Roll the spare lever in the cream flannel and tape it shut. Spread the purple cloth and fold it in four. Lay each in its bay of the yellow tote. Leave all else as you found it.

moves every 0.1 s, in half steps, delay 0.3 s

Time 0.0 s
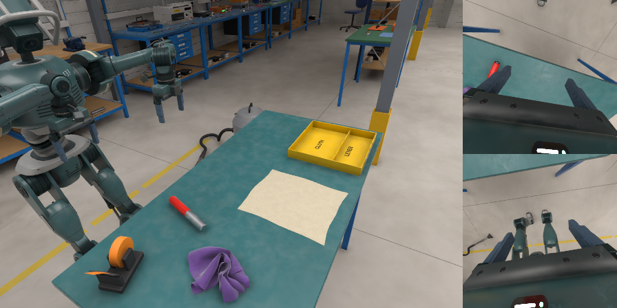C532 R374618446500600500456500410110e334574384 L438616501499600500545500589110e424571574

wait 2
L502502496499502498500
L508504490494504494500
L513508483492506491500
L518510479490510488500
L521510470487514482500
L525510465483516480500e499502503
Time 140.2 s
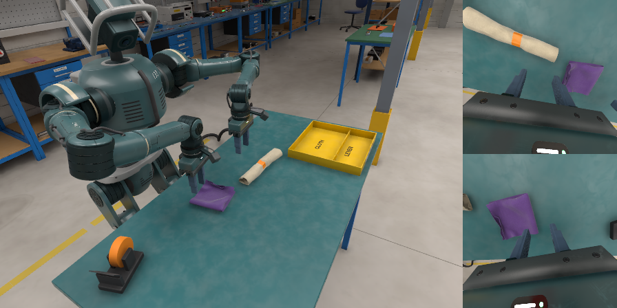C532 R464647428500600500464500407040e423575367 L500645478501600503454503411052e516584550

R459452401 L444530429500496500500
R458452399498500501503e391488476 L444530429500496500500
R458456399e397490487 L444530429502496499500
R458462399 L444530429
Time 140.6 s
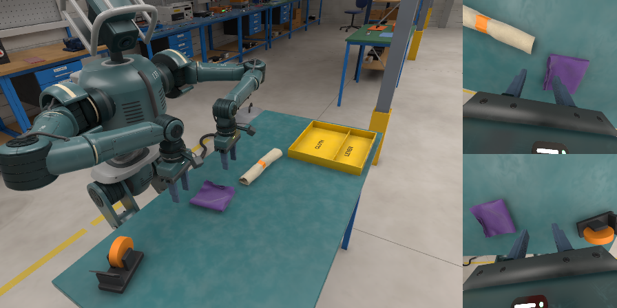C532 R455636407501600500464501407047e398572357 L488652463501600504456504410052e519588529

R460474402 L446532432500498500500
R463486410 L452536438499496498500e473520420
R471498431 L463540452
R479504452 L474542467500498500500
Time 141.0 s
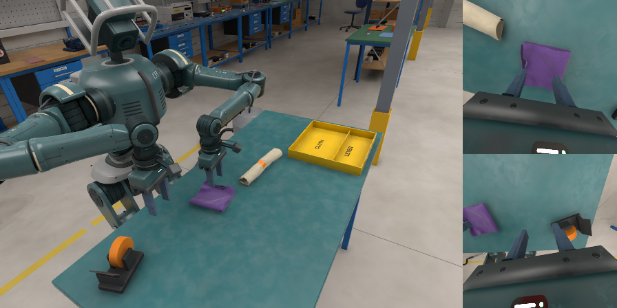C532 R446628385501600500464500407050e377572355 L476658448501600505458505409052e515594508

R491506475 L487542482
R499506491 L496536493
L500522500
hold
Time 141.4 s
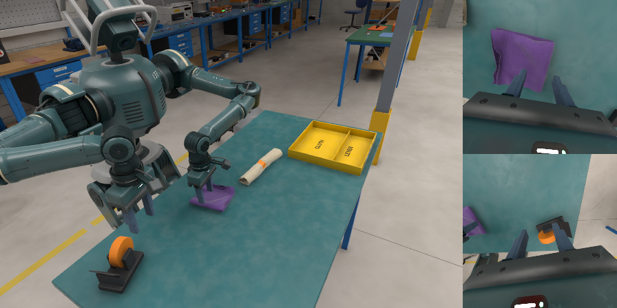C532 R442628374500600500464500407050e368575356 L470667440502600506460506408052e510599498

hold
L500500500
L500502500
L504514502500502500500
L507526503499504498500
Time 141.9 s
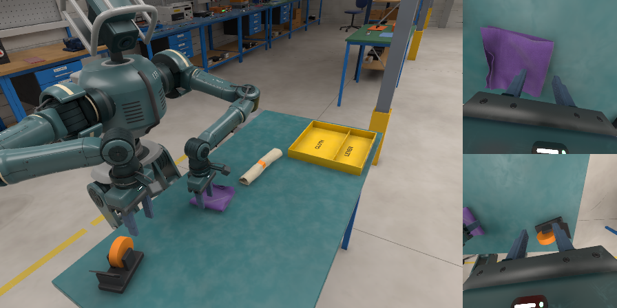C532 R442628374500600499464500407050e368575356 L470670440502600505460506408052e510600498

L507530503
L503526501
L501518502
L500512500
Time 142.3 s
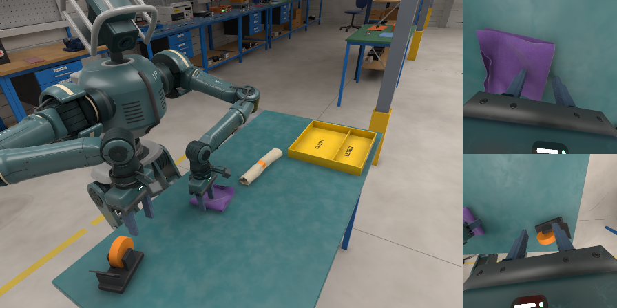C532 R442628374500600499464499407050e368575356 L471675440503600505459505409052e510602499

hold
L501510502
L502508503
L503506508500500500495
L504506510
L504506510500500500495
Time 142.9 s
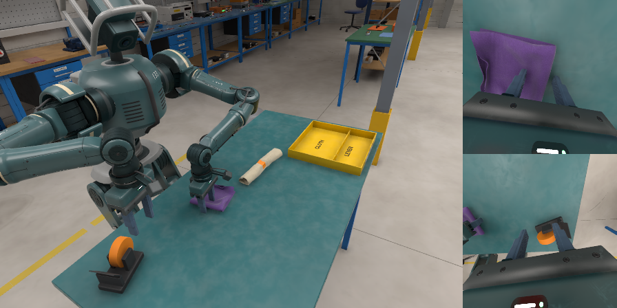C532 R442628374500600499464499407050e368575356 L471676440502600504459505409052e510603499

L505506511
L504506510500500500495
R500500500 L505508511
L504508510500500500495
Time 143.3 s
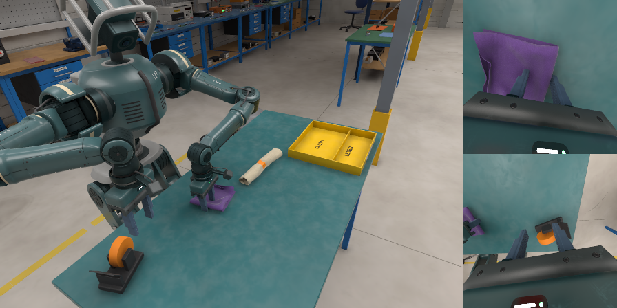C532 R442628374500600499464500407050e368575356 L471676442503600504459505409042e511603501

L505506511
L504508510501500502495
L505508511
L504508510498500501495
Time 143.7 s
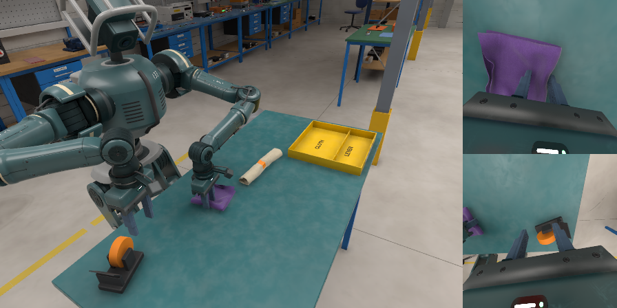C532 R442628374500600499464500407050e368575356 L472676444503600505458505409032e511602502

L505508511
L504508510500498500495
hold
L502508503500500500495
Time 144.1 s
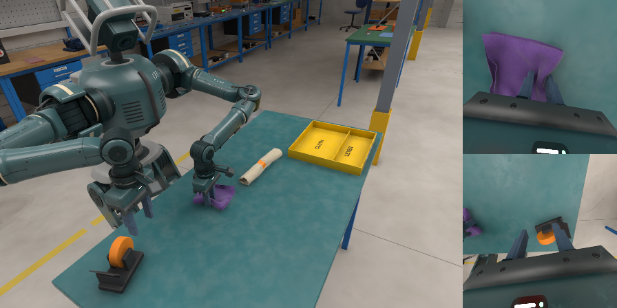C532 R442628374500600499464500407050e368575356 L473676445502600504458505409022e512602504

hold
L501508502500500500496
hold
L499508503500500500497
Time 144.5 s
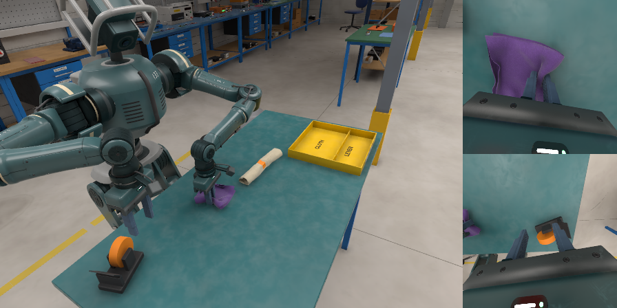C532 R442628374500600499464500407050e368575356 L473676446503600504459505409013e512602505

hold
L499508503501500502497
hold
hold
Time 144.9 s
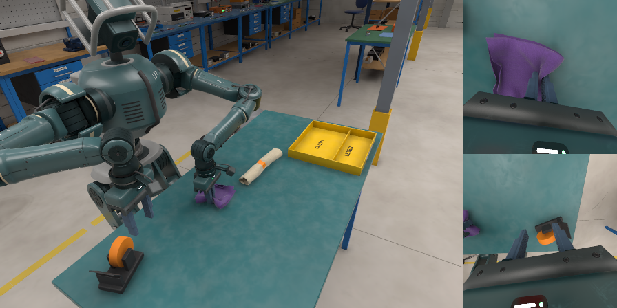C532 R442628374500600499464500407050e368575356 L473676446503600504459505409008e512602505

hold
L499508503500500500497
hold
hold
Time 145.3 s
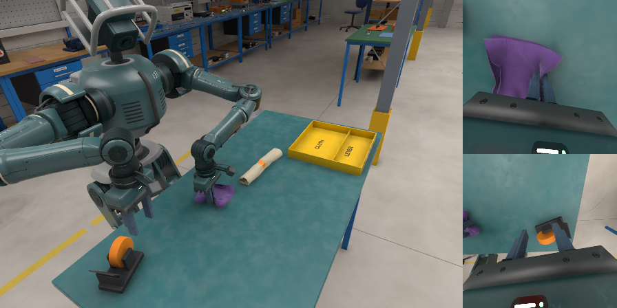C532 R442628374500600499464500407050e368575356 L473676446502600504459505409004e512602505

L503490508500500500505
L505470511
L506446513
L507428515
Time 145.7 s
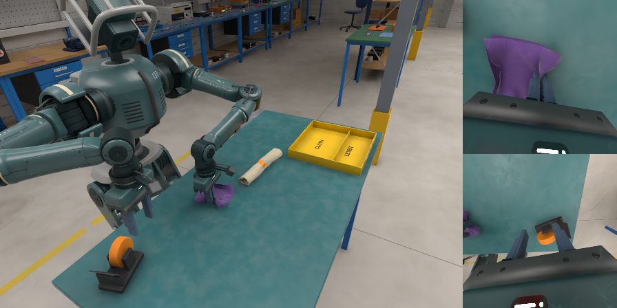C532 R442628374500600499464500407050e368575356 L473675447503600504458505409004e513602505

L508416516
L508410516
L514406522503498501500
L521406529
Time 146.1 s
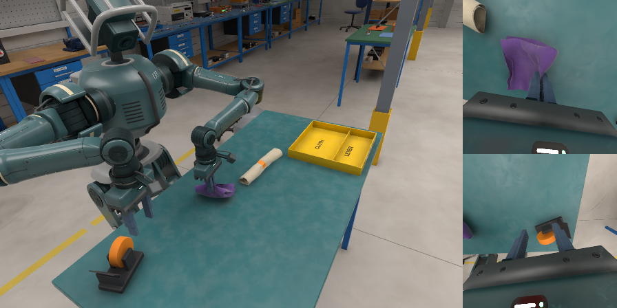C532 R442628374500600499464500407050e368575356 L475660450503600504458504409004e515594509

L533416541500498500500
L546428554500496500500
L558448565501494502500e507470595
L568462575498494501500e499478612
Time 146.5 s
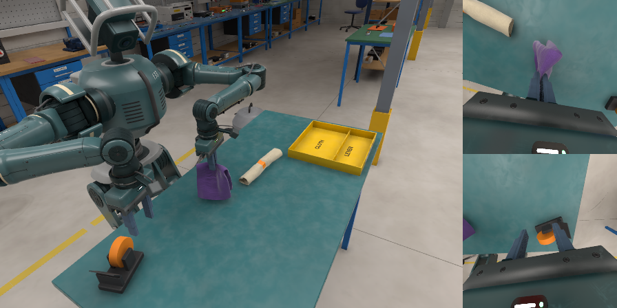C532 R442628374500600499464500407050e368575356 L480640456503600504460505409004e518584518

L574474581498492501500e490486615
L578480586500492500500
L578482586500494500500
L578484586500494500500
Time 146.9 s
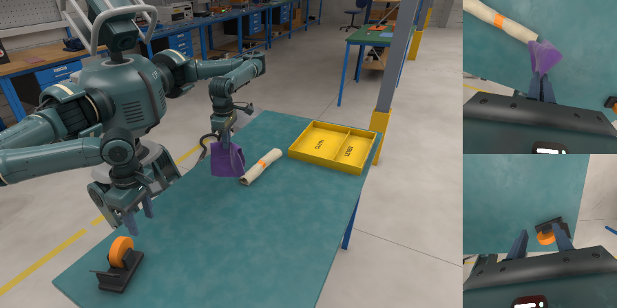C532 R442628374500600499464500407050e368575356 L494631472502600503464503407004e518579541

L578482586500492500500
L578482586500492500500
L578482586500492500500
L578482586500492500500
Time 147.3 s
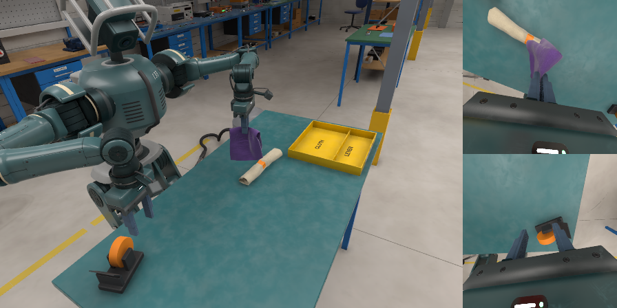C532 R442628374500600499464500407050e368575356 L511627490501600502469503405004e511579564

L578482586499492498500
L576482584499494498500
L578482586500494500500
L578482586500492500500
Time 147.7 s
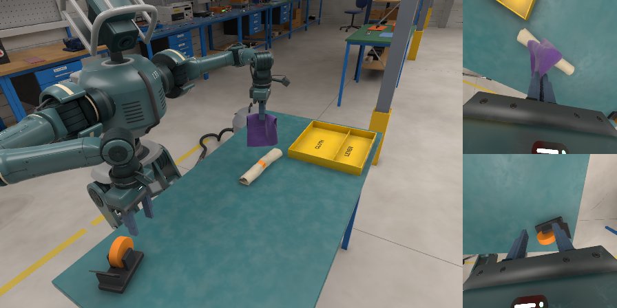C532 R442628374500600499464500407050e368575356 L528623509500600501475501403004e502580578

L575482585502492499500
L576480584502492499500
L574476581500492500500
Re500502500 L569476577500494500500e504488495
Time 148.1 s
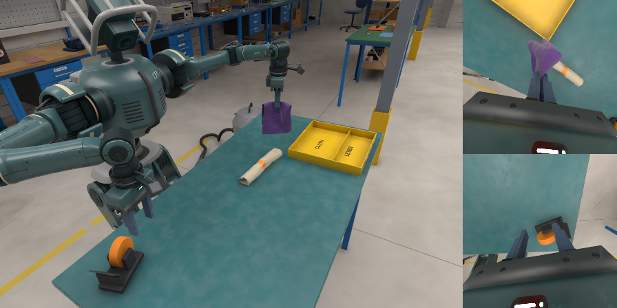C532 R442628374500600499464500407050e368575356 L544619527500600501480501402004e497580583

L559478564499494498500
L547482548
L526490526502498499500
hold
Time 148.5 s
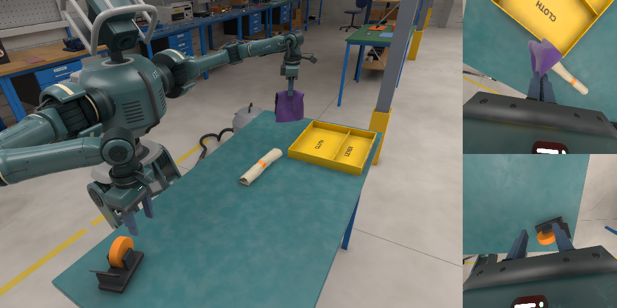C532 R442628374500600499464500407050e368575356 L559614544500600500485500401004e498579583

hold
hold
hold
hold
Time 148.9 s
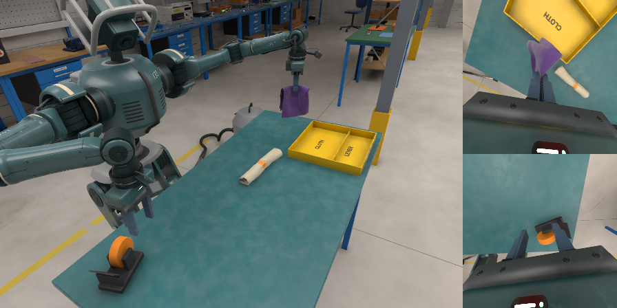C532 R442628374500600499464500407050e368575356 L562613547500600501485501401004e499578581

B499502499
B498505496
B497509493
B495513490
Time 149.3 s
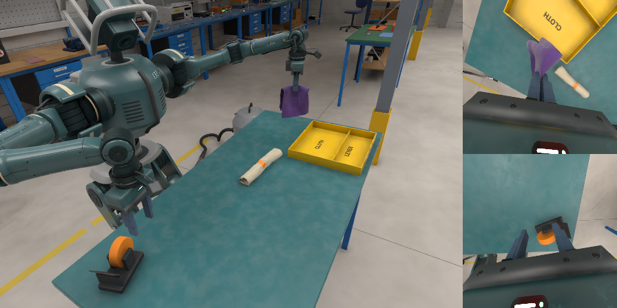C532 R442628374500600499464500407050e368575356 L563613547500600501485501401004e499578582

B494517488
B492521485
B491524483
B490526481
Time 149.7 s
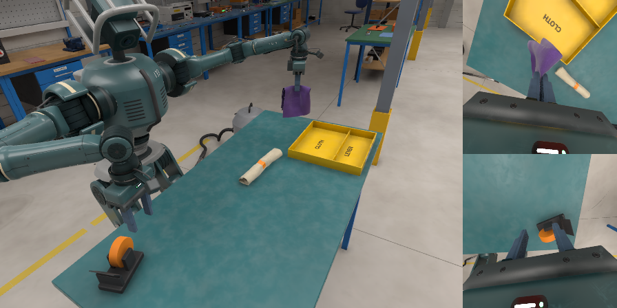C532 R440628378500600499461500408050e366575363 L565613548500600501483501402004e503578584

B490528479
B489531476
B488534475
B487536474
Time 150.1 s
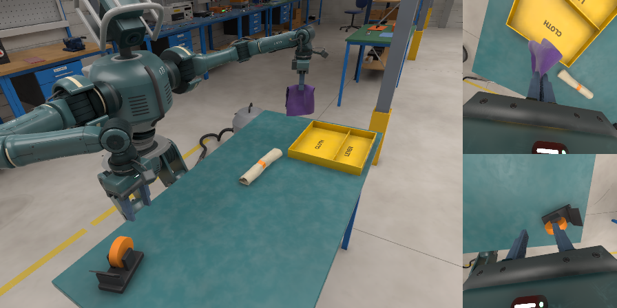C532 R436628388500600499456500410050e361575377 L571613550500600501477501403004e511578590

B486537473
B486538472
B486539471
B486539471
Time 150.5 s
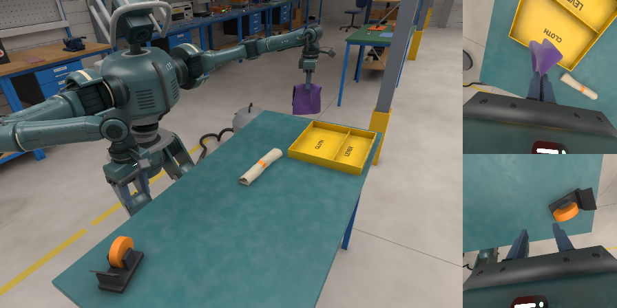C532 R432628401500600499449500414050e356575396 L579613553500600501470501405004e522578597

B486539471
B486539471
B486538472
B487537473
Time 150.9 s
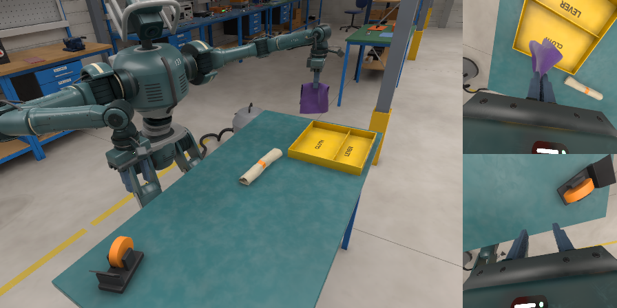C532 R428628417500600499442500419050e352575418 L588613554500600501461501408004e535578603

B488535474
B488533475
B488530477
L500500500 B489528479
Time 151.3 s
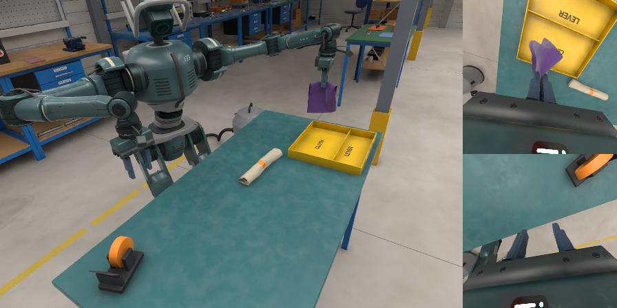C532 R426628431500600499435500424050e351575438 L597613555500600501454501411004e548578608

B491525481
B492523484
B493519486
B494516488
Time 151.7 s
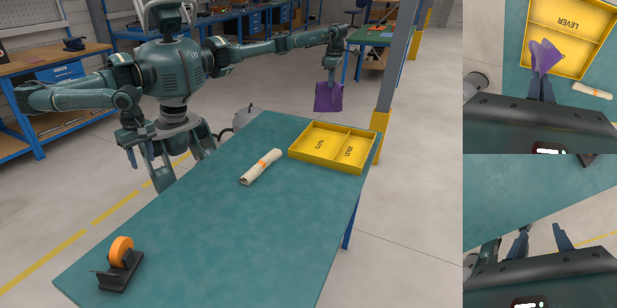C532 R425628443500600499430499428050e350575455 L604613555500600501448501415004e558578612

B495512491
B497508494
B498504497
hold
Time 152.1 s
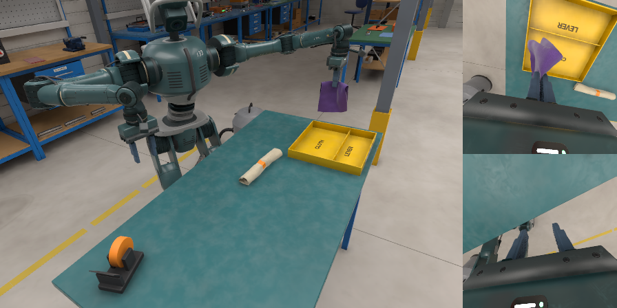C532 R425628449500600499428499431050e351575464 L608613555500600501445501416004e564578613

hold
hold
hold
hold
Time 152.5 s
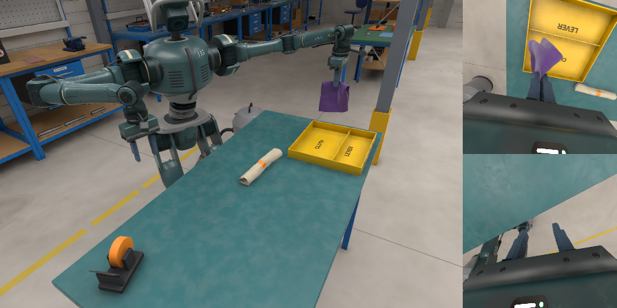C532 R424628450500600499427500431050e351575466 L608613555500600501445501417004e565578614

hold
hold
hold
L498528501
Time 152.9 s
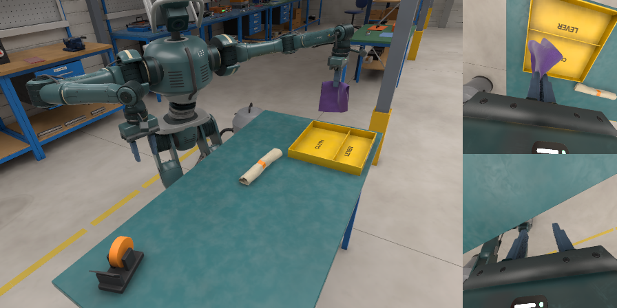C532 R425628450500600499427500431050e351575466 L608613555500600501445501417004e565578614

L495558503
L493582504500498500500
L492594503
L492598498498498501500
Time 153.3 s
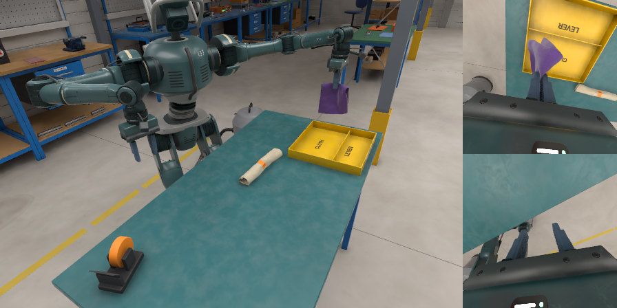C532 R425628450500600499427500431050e351575466 L607619556500600501445501417004e565580615

L491596494
L488586484
L480574472502500496500
L476562461506500494500
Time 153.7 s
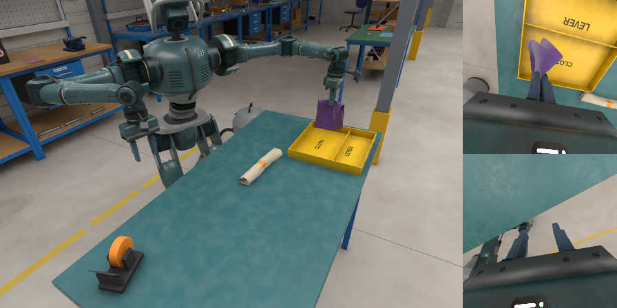C532 R425628450500600499427500431050e351575466 L606640555500600500446500416004e564583618

L469552451507500496500
L466546446508500495500
L464540442512500493500e512510443
L464538442515500490500e511508434
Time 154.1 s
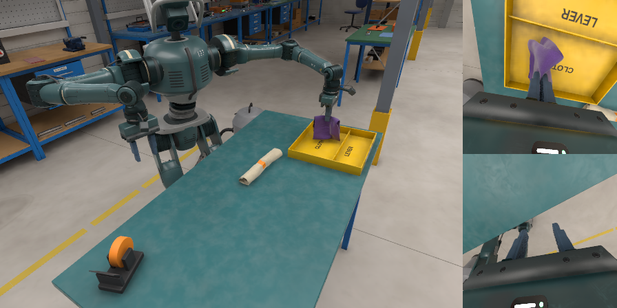C532 R425628450500600499427499431050e351575466 L600654548502600504446504416004e566586612

L465536444515500490500e509508428
L467534447515500490500e505514429
L469530451515502490500
L472530456515502490500
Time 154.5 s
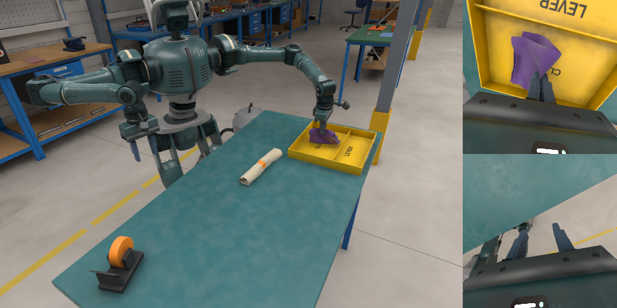C532 R424629450500600499427499431050e351575466 L593663535509599514447516417004e568589598

L476528461514500491500
L480524468512500493500
L484518475509500492500
L491510486
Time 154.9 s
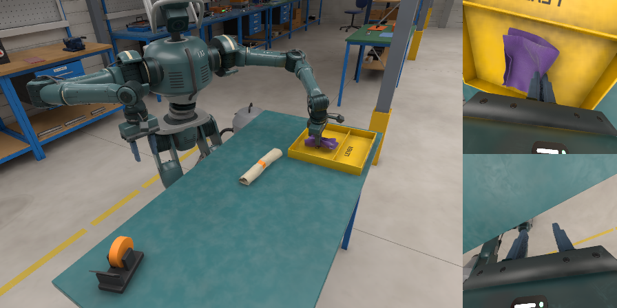C532 R425628450500600499427500431050e351576466 L586670526515596525448529420004e567592582

hold
hold
hold
L498498497501500502510
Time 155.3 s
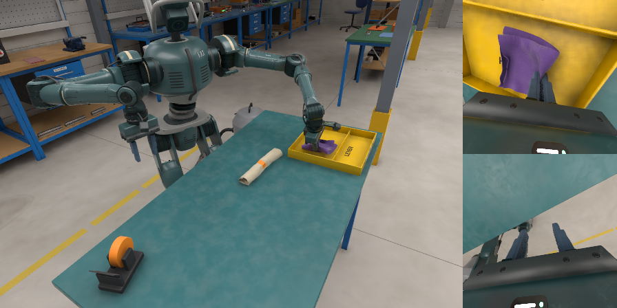C532 R425628450500600499427500431050e351576466 L584672522519594529450534421004e566594577

L497496495501500502524
L496496493500500500500
L493494493
L491486489
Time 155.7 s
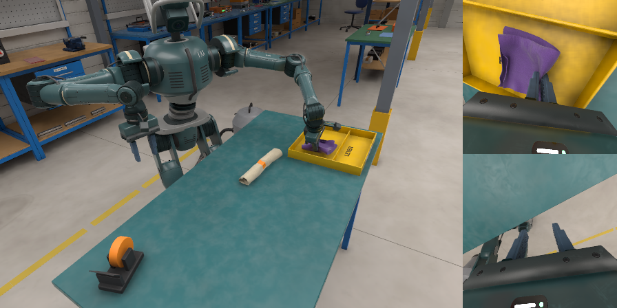C532 R425628450500600499427500431050e351576466 L584672522518594529449534421015e566594576

L490474485
L489456483500502500500
L485444483501504502500
L475442483500512504500
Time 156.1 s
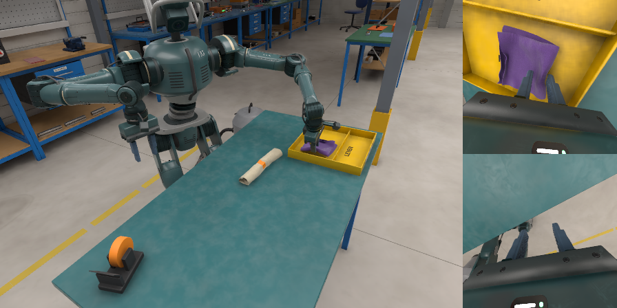C532 R425628450500600499427500431050e351576466 L582669520518594529449534421028e566593575

L462448481499524510506
L444462478499540517500
L430478475499552522513
L423490471499562522500
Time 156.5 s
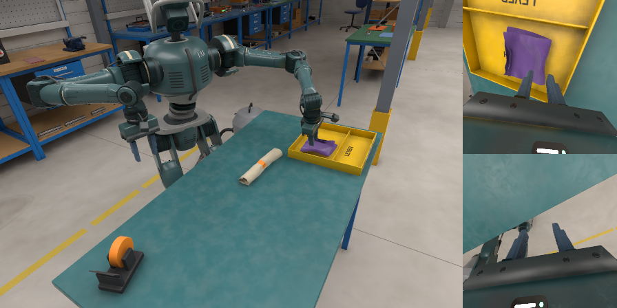C532 R425628450500600499427500431050e351576466 L577657516518595527440532426028e566589574

L423496471497566521508
L420500470495568522500
L420500470497568521508
L423500471495568518500
